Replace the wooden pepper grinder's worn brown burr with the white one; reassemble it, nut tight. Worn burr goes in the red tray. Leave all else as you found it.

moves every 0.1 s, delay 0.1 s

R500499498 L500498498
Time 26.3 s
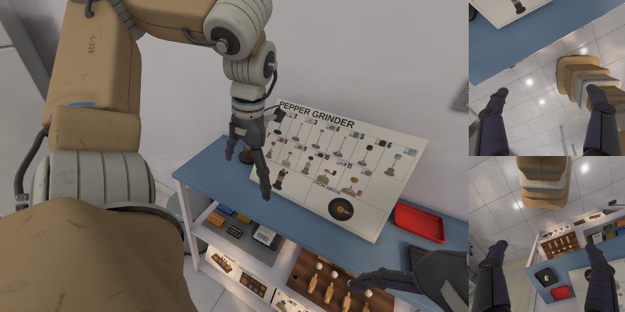C537 R553580268500600500448500586126t500426646i500574647e572499217 L507581343500600500552500415126t500575646i500426647e455503349 E559537

R500497498 L500497498
R500492498e502499503 L499492498e502503506
R499486499e503496505 L499486499e503500508
R499480499e502490505 L499480499e502490505
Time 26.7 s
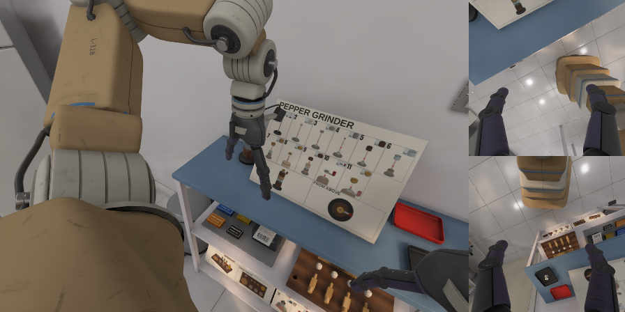C537 R553579268500600500448500586126t500426646i500574647e573501218 L507581343500600500552500415126t500575646i500426647e455505351 E559537

R499476498e500486504 L500475498e502481501
R500472498e499483503 L500471498e501477499
R499475498e499483503 L500474498e501477499
R499478498e499483503 L499478498e501479500
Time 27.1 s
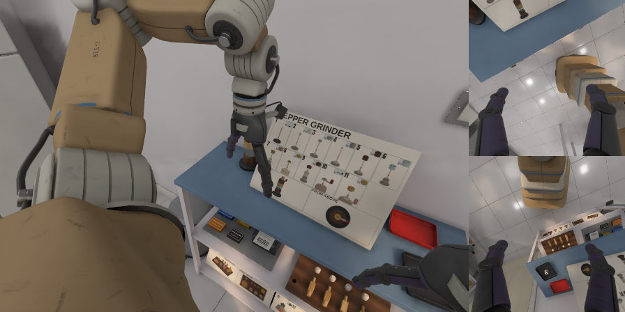C537 R554578268500600500448500586126t500426646i500574647e574503219 L508579343500600500552500414126t500575646i500426647e456505351 E559537

R499477498e499481502 L499477499e501478500
R500477498e498479501 L500476499e501478500
R500479498e498480501 L500478498e501479500
R500479498e498481501 L500479497e501480500
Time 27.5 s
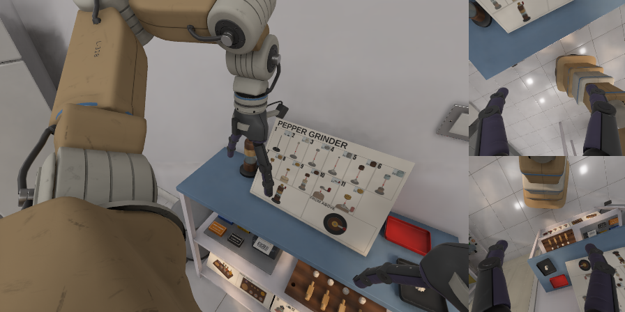C537 R554578268500600500448500586126t500426646i500574647e575503219 L509580343500600500552500415126t500575646i500426647e456505351 E559537

R499478498e498481501 L500478498e501480500
R499480498e499481501 L500479498e501481501
R499479498e499480501 L499478498e501480501
R500478498e499479501 L499478498e501479501
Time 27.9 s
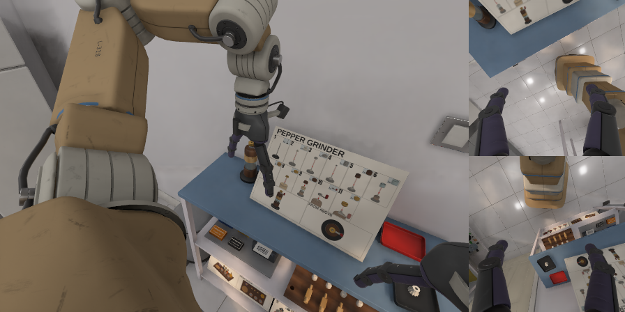C537 R554578268500600500448500586126t500426646i500574647e575504219 L509580343500600500552500415126t500575646i500426647e457505351 E559537

R500477498e498478501 L499476499e501478500
R500478498e498479501 L499477498e501479500
R499480498e499481502 L500480498e501481501
R499486498e501485502 L500486498e502484502
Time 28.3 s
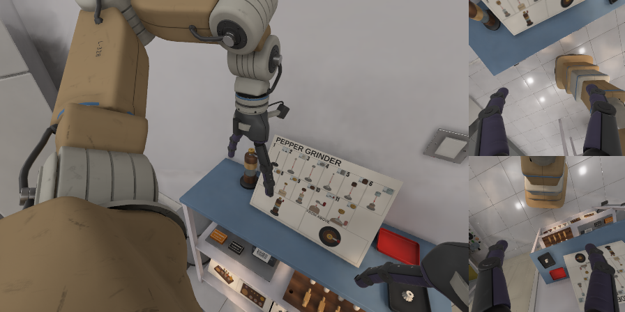C537 R555578269500600500448500586126t500426646i500574647e575505219 L509580343500600500552500414126t500575646i500426647e457506351 E559537

R499493498e500492502 L500492498e501491502
R500497498
hold
hold
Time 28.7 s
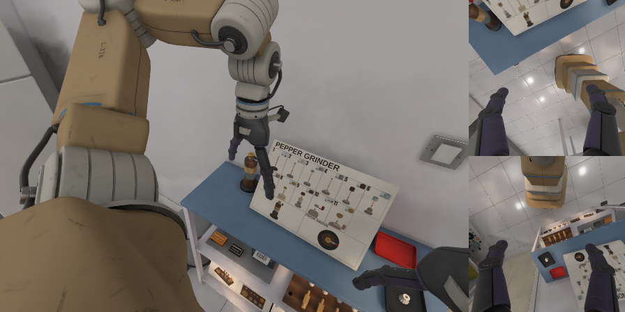C537 R555580269500600500448500586126t500426646i500574647e575505220 L509581343500600500552500415126t500575646i500426647e457506352 E559537

hold
hold
L499498499 B500503499
B499509498
B497516496
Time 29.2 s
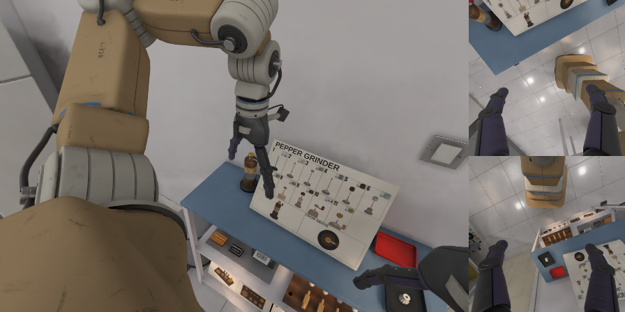C537 R554580269500600500448500586126t500426646i500574647e575505221 L509581344500600500552500414126t500575646i500426647e456506353 E559537

B496524494
L498499499 B495532493
B494538491
B493544490
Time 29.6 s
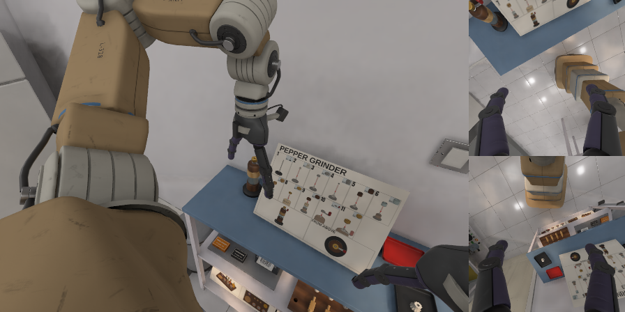C537 R554580269500600500448500586126t500426646i500574647e575505220 L509581344500600500552500415126t500575646i500426647e457506352 E559537

B493550489
B492552488
B492554487
B492556487
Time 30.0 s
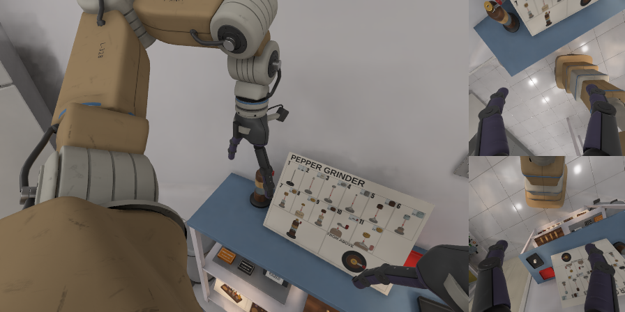C537 R554580269500600500448500586126t500426646i500574647e575505220 L509581344500600500552500415126t500575646i500426647e457506352 E559537

B492556487
B492554487
B492552488
B492548489
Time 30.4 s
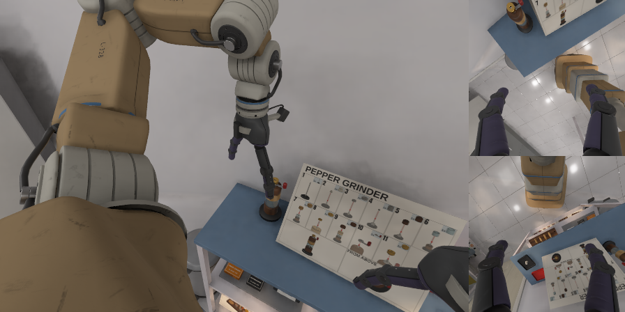C537 R555580268500600500448500586126t500426646i500574647e576505219 L509581343500600500552500415126t500575646i500426647e458506351 E559537

B493543490
B495536492
B495530493
B496523494
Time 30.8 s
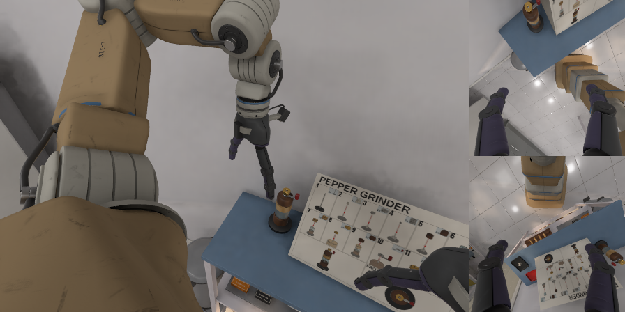C537 R555580268500600500448500586126t500426646i500574647e576505219 L510581343500600500552500414126t500575646i500426647e458505351 E559537

B498515497
hold
hold
hold
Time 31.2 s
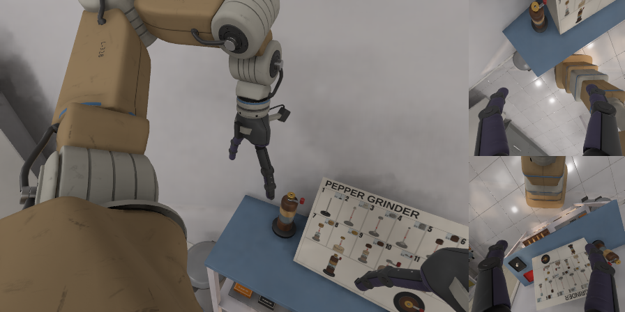C537 R555580268500600500448500586126t500426646i500574647e576505219 L510581343500600500552500414126t500575646i500426647e458505351 E559537

hold
hold
E499501
E484511
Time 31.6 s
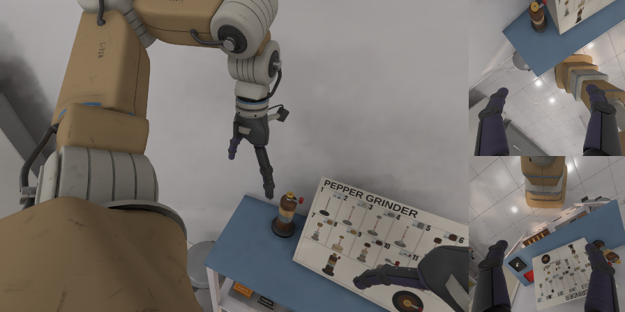C537 R555580269500600500448500586126t500426646i500574647e575505220 L509581344500600500552500415126t500575646i500426647e457506352 E559537

E459528
E436543
E432546
E450534
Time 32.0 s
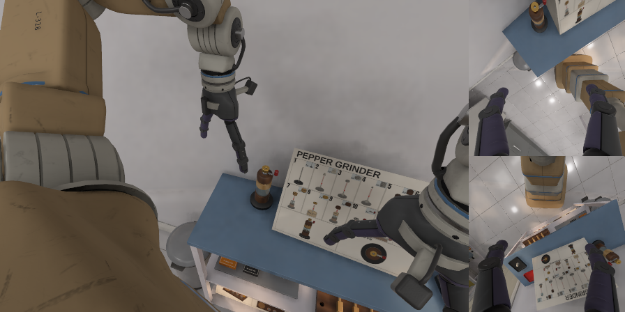C545 R545577280500600500432500573126t500426646i500574647e576502237 L485578344500600500568500427126t500575646i500426647e433503342 E547545

hold
hold
hold
hold
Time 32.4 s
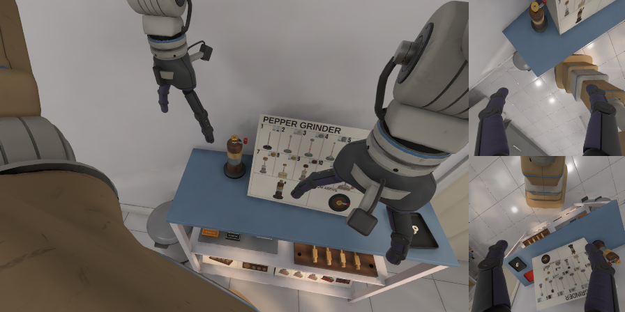C549 R540576285500600500425500566126t500426646i500574647e575500245 L474577343500600500575500434126t500575646i500426647e422502335 E541549

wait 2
L505505506500486500500t500496500i500505500
L510513516500471500500t500488500i500512500
L515522526500464500500t500488500i500512500
L520528532501461500500t500490500i500511500
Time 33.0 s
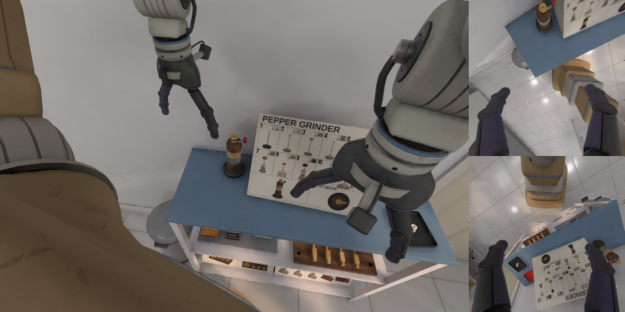C549 R540576286500600500425500566126t500426646i500574647e575500245 L477581348500600499590500456116t500567646i500434647e427504339 E541549

L522532536501464500500t500493500i500511500
L522534536501469500500t500495500i500511500e533513514
L522534536501474499500t500495500i500511500
L523533537502476499500t500494500i500511500
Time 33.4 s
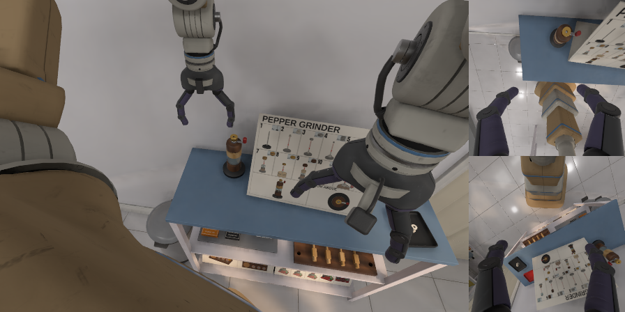C549 R540576285500600500425500566126t500426646i500574647e574500245 L485593361499600498600501498096t500558646i500445647e438507343 E541549

L523534537502477499500t500493500i500511500e538530513
L523534536502477499500t500492500i500511500
L522534533502475499500t500492500i500505500
L519530529502476499500t500492500i500505500e541536502
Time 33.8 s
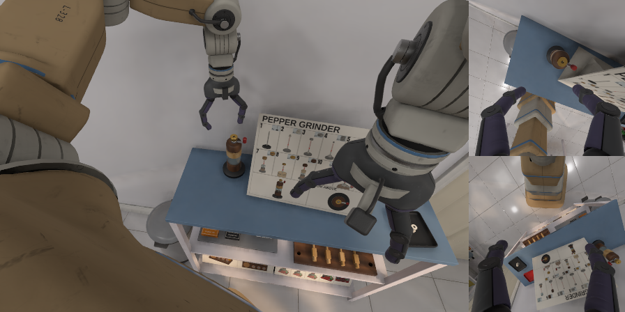C549 R540576285500600500425500566126t500426646i500574647e574500245 L496610379500600499593501537073t500549646i500459647e458521348 E541549

L512521518501484499500t500492500
L506512508501492499500t500492500
L502503501t500499500i500507499
Lt500497500i500501500
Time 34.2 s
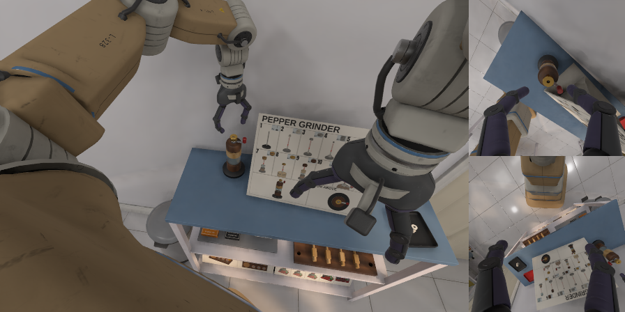C549 R540575285500600500425500566126t500426646i500574647e574500245 L500619386500600499584500555061t500540646i500463647e465529348 E541549

hold
R501499498
L500499498
hold
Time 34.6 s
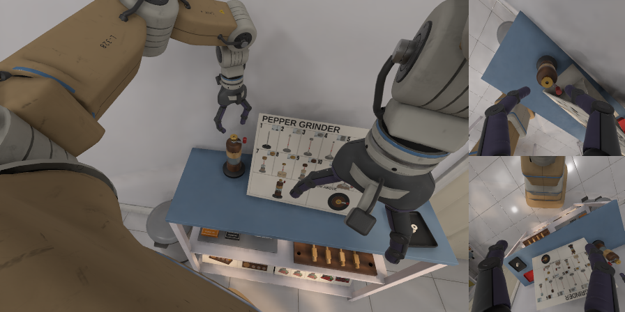C549 R540575285500600500425500566126t500426646i500574647e574500245 L500619387501600500584500555058t500538646i500464647e465529348 E541549

L500503497t500488500i500512500
L502510496
L502516496t500498499i500502499
L503517497t500494498i500509498
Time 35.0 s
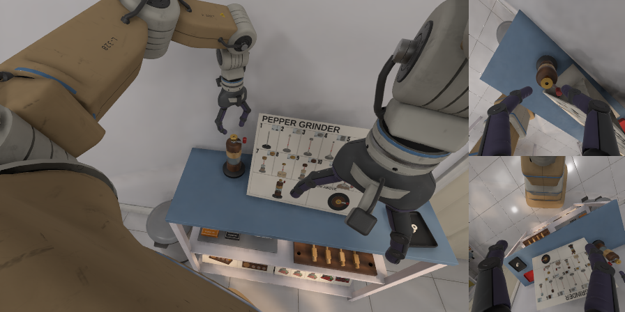C549 R540575285500600500425500566126t500426646i500574647e574500245 L501622386500600499584500555039t500528647i500473647e466532348 E541549

L502516497t500498500i500501500
L501514497501501500500t500491499i500511498
L499510497t500488497i500516495e504514500
Lt500485495i500522492e504510500
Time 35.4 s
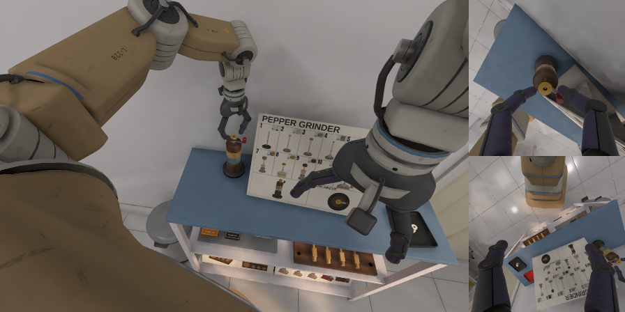C549 R540576285500600500425500566126t500426646i500574647e574500245 L501630386500600500584500554030t500524645i500477646e467537348 E541549

L499500498t500504501i500496501
Li500493503
Lt500508503i500492503
L500498498t500497500i500506499
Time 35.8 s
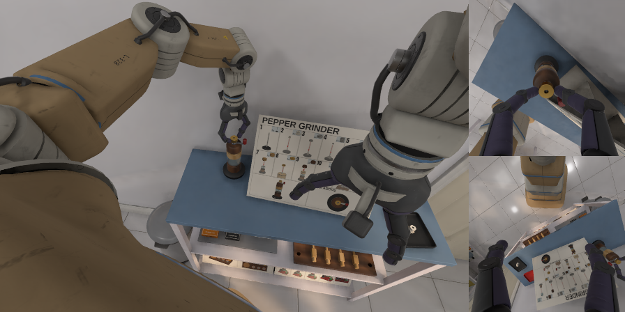C549 R540577285500600500425500566126t500426646i500574647e575501245 L501632386500600500584500554028t500523645i500478646e468539348 E541549

L500497498t500488497i500517495
L500497498500487500500t500495500i500505500
L501498498500465500500t500497501i500498501
L501498498500449500500t500499500i500506499
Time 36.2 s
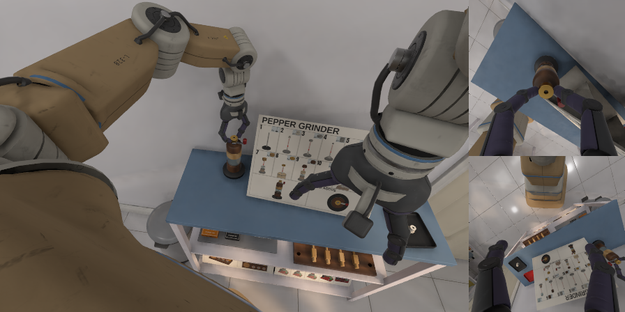C549 R540577285500600500425500566126t500426646i500574647e575501245 L501632386500600500576500565024t500519645i500479647e468540348 E541549

L500498497500445500500t500492497i500516495
L499498497500443500500t500487494i500524490
L499498497500443500500t500489495
L500497498500444500500t500487495i500523491e507504499
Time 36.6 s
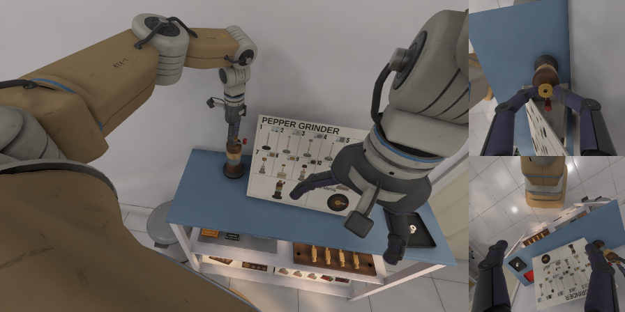C549 R540577285500600500425500566126t500426646i500574647e575501245 L501632386500600500506500600019t500516645i500481646e468543348 E541549

L500497497500444500500i500522491
L501497497500444500500e506498500
L500497497500443500500
L501497498500444500500e506500497
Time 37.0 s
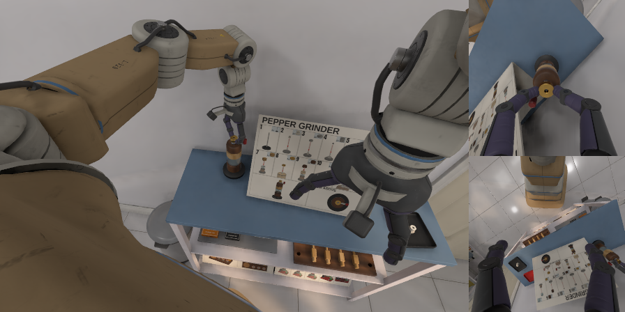C549 R540577285500600500425500566126t500426646i500574647e575501245 L501632386500600500430500572019t500517645i500482646e468543348 E541549

L500498497500444500500
L501497497500444500500e505500498
L500497497500443500500
L501497498500444499500e503500499
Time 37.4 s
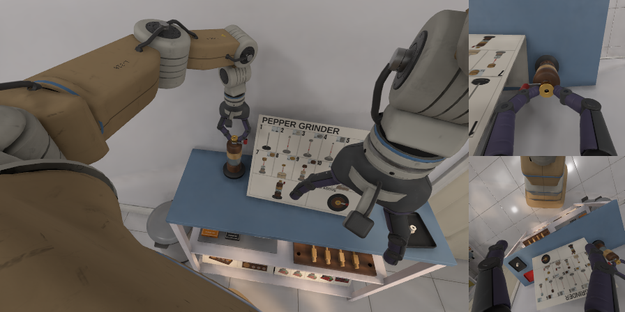C549 R540577285500600500425500566126t500426646i500574647e575501245 L501632386499600500400499499019t500517645i500482646e469543348 E541549

L500498497500443499500
L501497497500443500500e504500498
L500498497500443500500
L501497498501443500500e503498499
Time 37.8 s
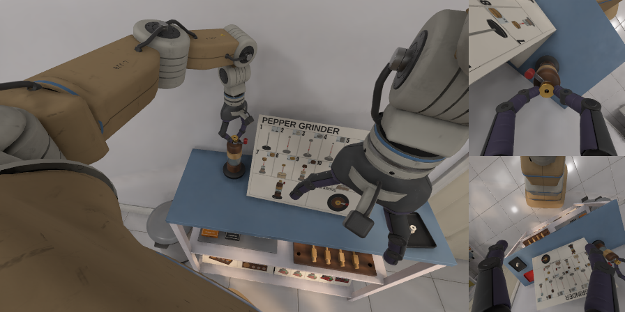C549 R540577285500600500425500566126t500426646i500574647e575501245 L501631386500600499433499425019t500517645i500482646e469543348 E541549

L500498498501443500500
L501497498501443500500
L500498498500444500500
L500498498500456500500
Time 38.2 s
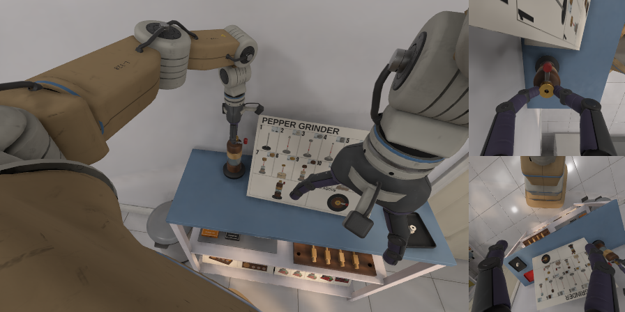C549 R540577285500600500425500566126t500426646i500574647e575501245 L501632386500600500511500401019t500517645i500482646e470545347 E541549

L500498497501478500500
hold
hold
hold
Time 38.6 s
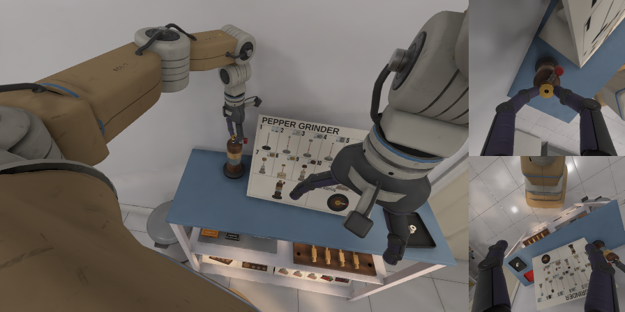C549 R540577285500600500425500566126t500426646i500574647e575501245 L501632386500600500540500408019t500517645i500482646e469546347 E541549

L500498498500503500500t500492497i500510496
L500498498500506500500t500499500i500501500
L500498498500513500500t500502500i500498500
L500497498501523500500t500504500i500496500
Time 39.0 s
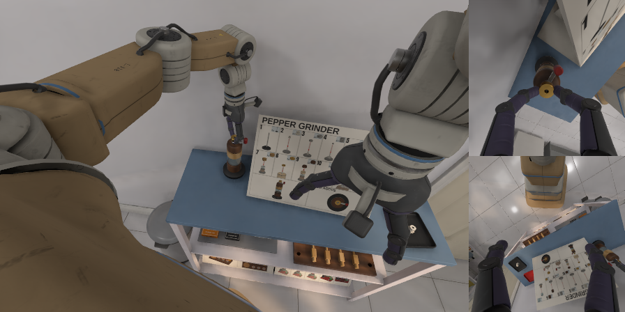C549 R540577285500600500425500566126t500426646i500574647e575501245 L501632386500600499532499405021t500519646i500481646e470546347 E541549

L500495498501537499500e498492503
L499493497500549500500
L498493497500554500500i500499500
L499495497500556500500
